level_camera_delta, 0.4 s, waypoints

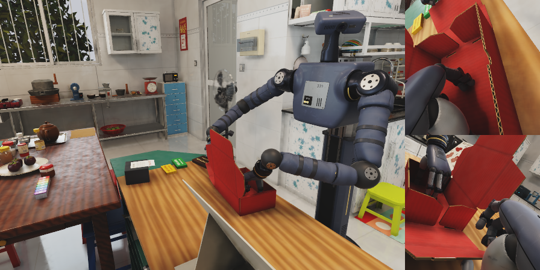R 62 497 1135, 10 83 -54, -15 -53 -84, 30, tips 16 16 107, 16 78 108, 7 44 74, -10 40 66, -21 39 59. L 184 540 901, 1 100 -3, 59 -3 -81, 88, tips 15 5 124, 23 -98 125, 6 -97 125, -10 -40 66, -21 -39 59. Base. Camera 1299, -1 29 96, 100 3 0

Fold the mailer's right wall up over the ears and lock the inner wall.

R503476490498532494504t499497503i499503503m500500501r500500501l500500500 L501508501498501497506t500500500i500500500m500487500r500500499l500500499 B500500500
